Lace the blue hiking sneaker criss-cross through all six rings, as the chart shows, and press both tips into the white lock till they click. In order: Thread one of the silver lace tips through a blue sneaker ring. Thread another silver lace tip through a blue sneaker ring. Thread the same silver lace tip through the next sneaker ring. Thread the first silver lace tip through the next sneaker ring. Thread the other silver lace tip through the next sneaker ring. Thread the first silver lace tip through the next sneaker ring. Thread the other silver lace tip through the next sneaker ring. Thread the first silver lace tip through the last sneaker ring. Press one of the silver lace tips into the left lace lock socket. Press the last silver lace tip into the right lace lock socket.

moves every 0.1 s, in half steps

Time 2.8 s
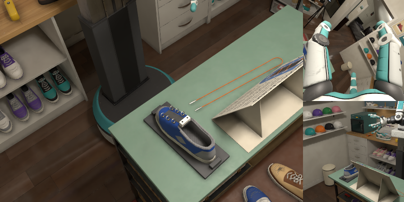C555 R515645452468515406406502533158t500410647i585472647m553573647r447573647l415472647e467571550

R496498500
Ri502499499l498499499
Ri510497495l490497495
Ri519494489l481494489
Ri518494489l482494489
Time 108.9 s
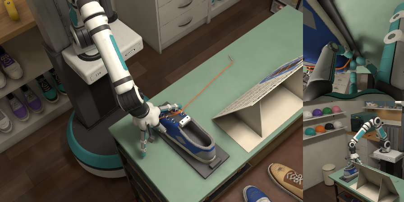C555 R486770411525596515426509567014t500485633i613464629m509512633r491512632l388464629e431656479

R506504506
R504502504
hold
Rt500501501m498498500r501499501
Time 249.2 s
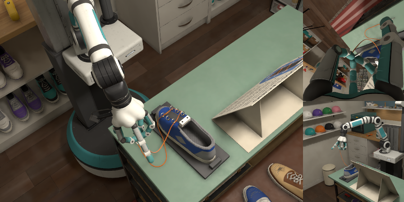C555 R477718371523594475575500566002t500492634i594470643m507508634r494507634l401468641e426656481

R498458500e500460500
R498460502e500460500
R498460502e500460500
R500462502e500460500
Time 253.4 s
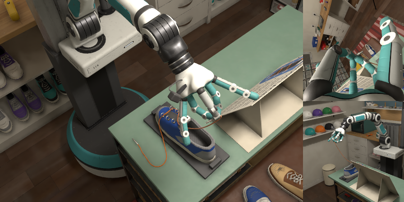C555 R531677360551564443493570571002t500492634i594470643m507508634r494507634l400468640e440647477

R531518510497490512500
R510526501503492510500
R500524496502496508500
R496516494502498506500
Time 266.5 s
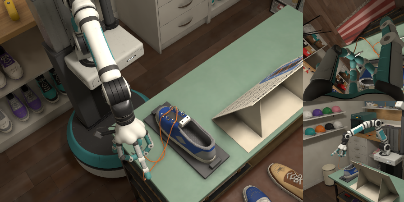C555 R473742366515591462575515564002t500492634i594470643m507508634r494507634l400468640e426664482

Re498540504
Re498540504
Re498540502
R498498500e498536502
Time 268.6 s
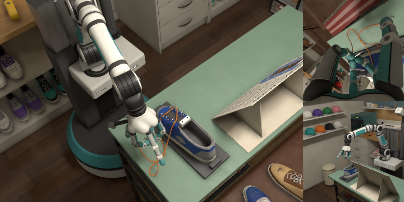C555 R483744380519595477574502567002t500492634i594470643m507508634r494507634l400468640e426680488

R536504576487510479500
R536502574483502481500
R539502566479490489500
R545502554478476497500
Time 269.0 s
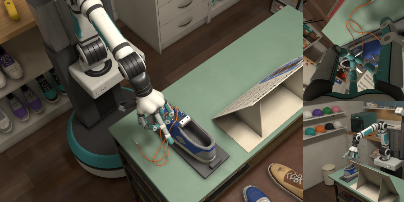C555 R494746398531588464575500567002t500492634i594470643m507508634r494507634l400468640e419676504

R546500546476464505500
R544500538472462507500
R536500534468466504500
R521504527466474500500
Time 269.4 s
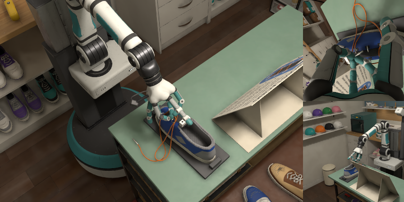C555 R504746407538581456554519582002t500492634i594470643m507508634r494507634l400468640e415676511

R509508518466480496500
R503512510472486493500
R498514504480492495500
R496512500
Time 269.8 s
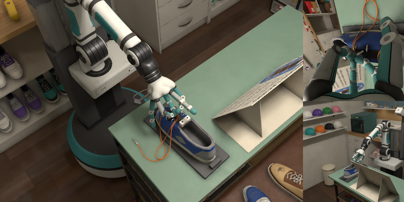C555 R506748409546569444546536581002t500492634i594470643m507508634r494507634l400468640e411676516

R496506498498500498500
R496502498
hold
hold
R498500498
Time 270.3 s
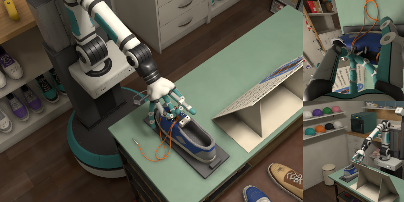C555 R505749409547568443546536581002t500492634i594470643m507508634r494507634l400468640e411676516

hold
hold
hold
R496500500500500502500
R492504502
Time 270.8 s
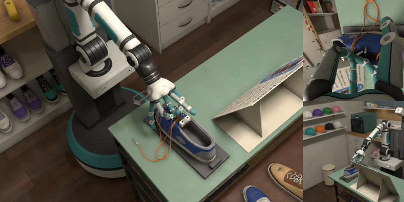C555 R505749409546568443546536581002t500492634i594470643m507508634r494507634l400468640e411676516

R490508503500498506500
R488508503500500508500
R490508501500508506500
R492508500502514506500
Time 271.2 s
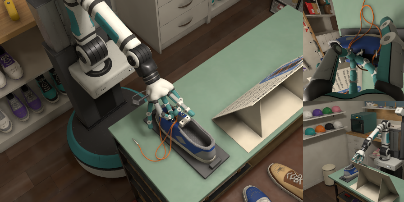C555 R503751409543570443545538581002t500492634i594470643m507508634r494507634l400468640e411676516

R494506498506510506500
R494504498508504506500
R496502498508500506500
R496502500506498506500t500504496m496496496r503497497
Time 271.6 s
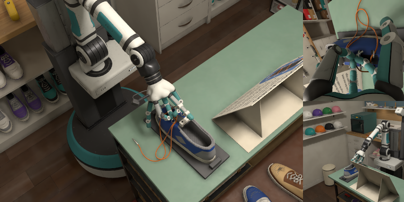C555 R502753409536575445548536580002t500492634i594470643m507508634r494507634l400468640e412676514

R496502500504498504500i502499499l497499497
Ri503498498l496499497
hold
Rt500505496i501499499
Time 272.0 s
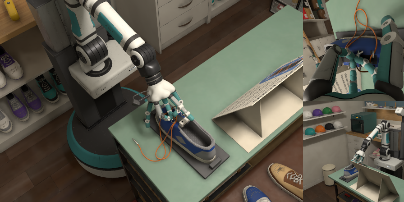C555 R502753409535577446546535581002t500492634i596469641m506508634r494506634l399468640e413676513

Ri499501501l498499498
Ri498501501
Ri498501501l499499499
Ri498501501
Rl496499497
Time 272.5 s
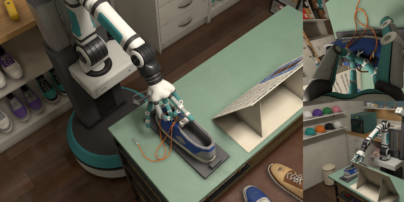C555 R502753409535577446546535581002t500492634i594470642m506508634r494506634l401468641e413676513

Rt500502497i504498498m498497497r502499497
Rt500498498i512496492m500501498r500502498l489497491
Rt500494499i513496491m502503498r498505499l490497492
Rt500494500i512496491m502503499
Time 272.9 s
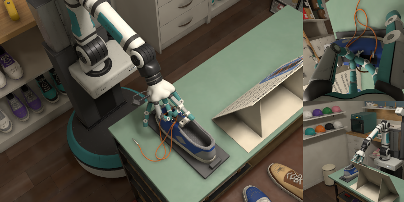C555 R502753409535577446546535581008t500488632i605466636m506510632r492509632l396466637e413676513

Ri509497493l494498495
Ri506498495l496499497
R498496500m502501500l496499497
R496492502l496499497
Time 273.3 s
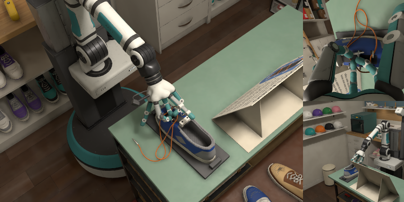C555 R502753409535577446546535581012t500486633i612464630m508511632r492511632l392465634e413676513

R494488504i501499499l496499496
R492486506i502499498l496498496
R492482508
R490478509i501500499m499500500
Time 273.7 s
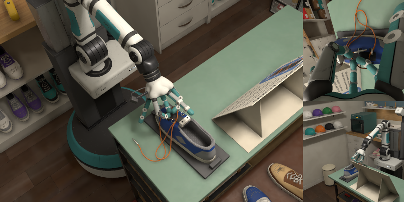C555 R501750411536577446546535581013t500486633i613463629m509512632r492511632l388463630e411676515

R492484504
hold
hold
hold
hold
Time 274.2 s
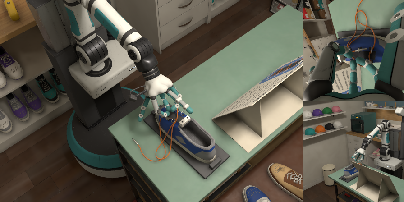C555 R500748411535577446546535581013t500485633i613463629m508512632r492511632l388463630e410676516

hold
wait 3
R494504500508506496500
R488510503518512493500
R482518507530518490500
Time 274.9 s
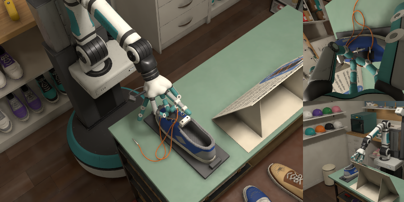C555 R499750412535579450551529581013t500485633i613463629m508512632r492511632l388463630e411676516

R480522509535524488500
R484524505529522488500
R490522501522516493500
R498518496512508497500
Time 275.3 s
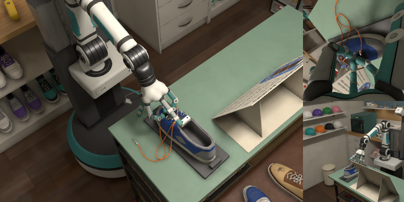C555 R496755413535586463565507576013t500485633i613463629m508512632r492511632l388463630e413676513

R502514494
R502510496
R500508498
R500504498
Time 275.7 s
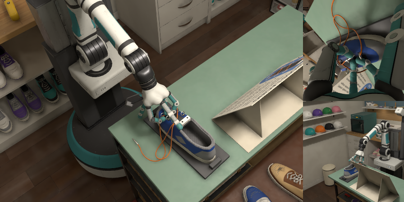C555 R497758412535586464565505576012t500485633i613463629m508512632r492510632l388463630e414675512

Rt500502500m500499501r501500501
R500504498500500500500t500505500m498496501r503497501
Rt500505500
Rt500505500m498497501r503496500
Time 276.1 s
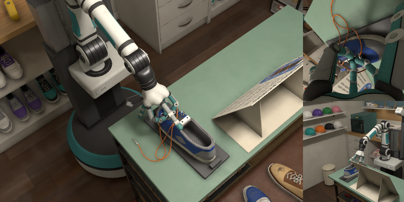C555 R497758412535586464565505576006t500489633i613463629m506509632r493508633l388463630e414676511

Rt500505500m498497501r504496501
Rt500500499m500500501
Rt500503497i499500501m498498499r503498497l501501501
Rt500506496i495502505m497496497r504496495l504502504
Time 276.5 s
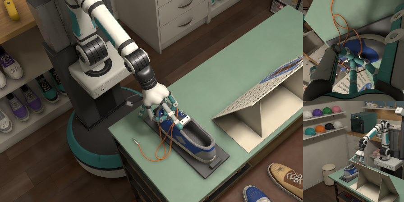C555 R497757412535586464565505576003t500490633i613463629m507508633r494507635l388463630e414676512

Ri494502505l506502505
Ri493502506l506502505
Ri494502505l506502505
Ri494502505l506502505
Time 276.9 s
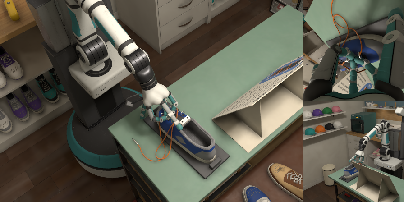C555 R497758412535586464565505575003t500491634i606466635m507508633r494507634l394466635e414676511

Ri495502504l506502504
Ri498501502l503501502
R498502498
R496500498l503501502
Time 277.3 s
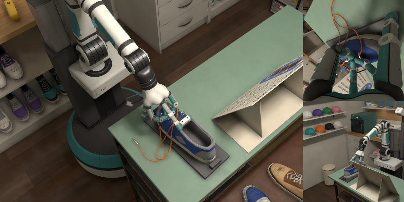C555 R497757412535586464565505575003t500491634i602467639m507508633r494507634l399467639e414676512

hold
R498500498
hold
hold
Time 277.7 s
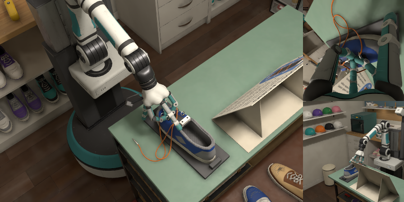C555 R497757412535587464565505575003t500492634i601467639m507508633r494508634l402468641e414676512

R496496498
R494494498
hold
Rl501500500
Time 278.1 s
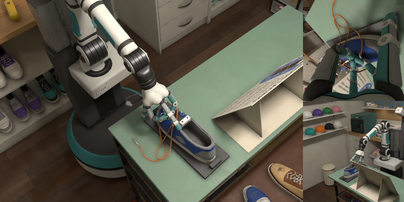C555 R497757412535587464565505576003t500492634i601467639m507508633r494508634l402468641e414676512

hold
Rl501500501
Rl503501501
Rl502501501
Rl501500500
Rl501500500
R498498500502500500500
R496498500506502502500
